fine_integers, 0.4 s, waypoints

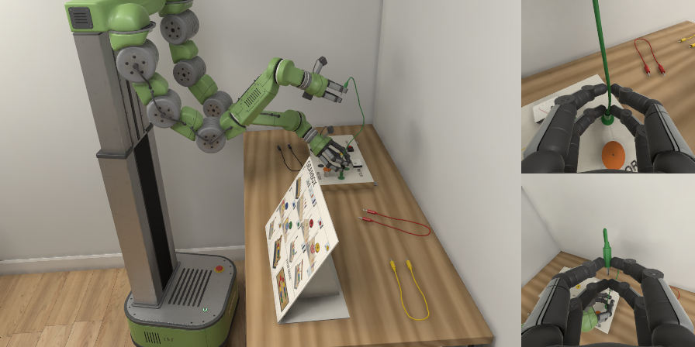R 674 37 382, 72 51 -47, 57 -82 -1, 6, tips 18 -11 146, 18 11 146, -18 5 145, -18 -6 145. L 700 62 91, 78 -30 -55, -36 -93 -1, 3, tips 18 10 146, 18 -9 146, -18 -10 146, -18 9 146. Base. Camera 688 -1484 980, -17 84 -51, 98 17 -5
67446,3654,38205,-23451,-7309,-14028,614,1842,-1141,14585,1842,1073,14578,-1842,511,14540,-1842,-572,14528,70026,6223,9111,25857,-4908,13901,271,1843,955,14648,1842,-916,14624,-1842,-969,14622,-1842,946,14644,0,0,0

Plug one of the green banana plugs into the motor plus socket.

67502,3663,38181,-23456,-7313,-14022,0,1842,-117,14157,1842,-472,13877,-1842,-872,13797,-1842,811,13791,69801,6231,7596,25860,-4906,13889,276,1843,953,14652,1842,-954,14610,-1842,-730,14526,-1842,658,14642,-3,-1,1
